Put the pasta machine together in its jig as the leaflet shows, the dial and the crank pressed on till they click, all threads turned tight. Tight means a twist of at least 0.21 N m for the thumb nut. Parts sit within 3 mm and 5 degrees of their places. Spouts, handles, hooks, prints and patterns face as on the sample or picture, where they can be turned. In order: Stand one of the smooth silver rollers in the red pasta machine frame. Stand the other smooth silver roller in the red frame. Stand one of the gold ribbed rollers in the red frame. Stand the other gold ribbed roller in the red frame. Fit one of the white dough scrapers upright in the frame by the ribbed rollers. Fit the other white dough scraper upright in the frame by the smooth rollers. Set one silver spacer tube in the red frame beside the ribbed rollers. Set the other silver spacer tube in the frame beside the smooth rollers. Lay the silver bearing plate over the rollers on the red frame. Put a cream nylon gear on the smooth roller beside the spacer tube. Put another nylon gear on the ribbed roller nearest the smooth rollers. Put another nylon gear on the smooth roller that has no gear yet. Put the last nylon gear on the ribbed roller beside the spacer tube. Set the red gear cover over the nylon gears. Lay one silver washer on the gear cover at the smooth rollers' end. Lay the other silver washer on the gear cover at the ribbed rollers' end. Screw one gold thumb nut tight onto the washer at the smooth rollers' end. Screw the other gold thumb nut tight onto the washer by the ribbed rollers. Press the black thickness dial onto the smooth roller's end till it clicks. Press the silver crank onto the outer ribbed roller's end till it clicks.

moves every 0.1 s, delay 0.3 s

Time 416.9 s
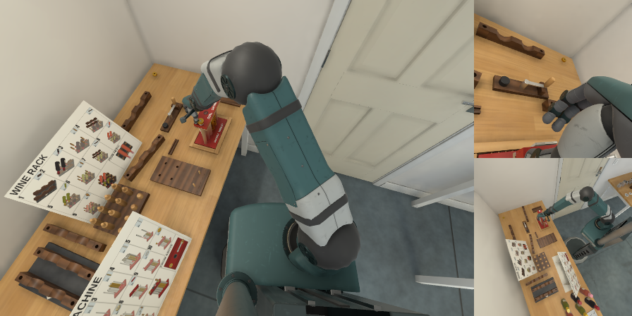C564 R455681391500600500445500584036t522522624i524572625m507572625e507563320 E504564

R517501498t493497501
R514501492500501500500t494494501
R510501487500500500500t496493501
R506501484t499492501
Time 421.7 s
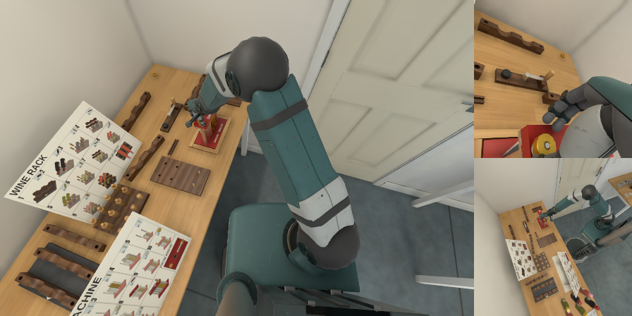C564 R459681386500600500445500583039t516519624i524572625m507572625e508560318 E504564

R497500516500501500500t498501500
R503500518500502500500t496501500
R509500517500503500500t493501500
R514501513500503500500t491500500
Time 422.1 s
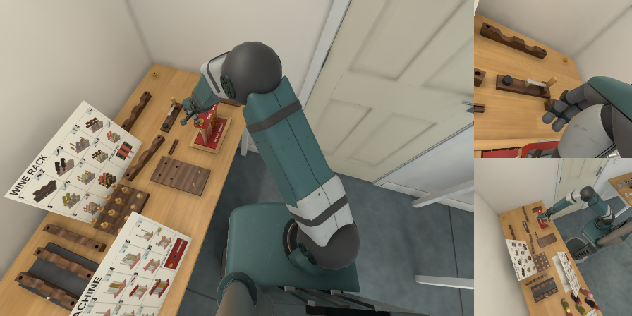C564 R455681390500600500445500583037t521520624i524572625m507572625e507563320 E504564

R517501506500503500500t490498500
R516501498t492496500
R513500492t497496500
R508500488t502499500
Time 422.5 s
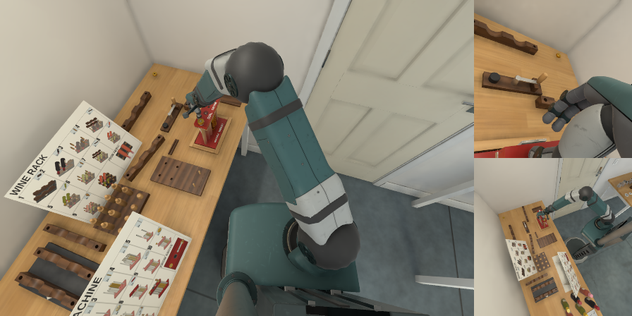C564 R460681395500600500448500586033t515524624i524572625m507572625e509564321 E504564

R503500484500499500500t504500500
R497500483500498500500
R492500483500497500500
R487500487500497500500t506500501
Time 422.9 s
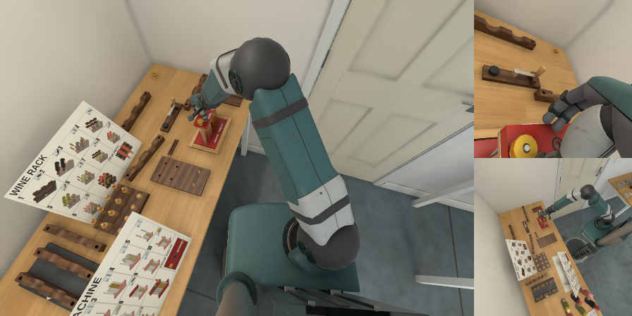C564 R463681390500600500448500586035t512522624i524572625m507572625e510561320 E504564

R484500492500497500500
R484500501t506503500
R487500507500499500500t503503500
R492500513500500500500
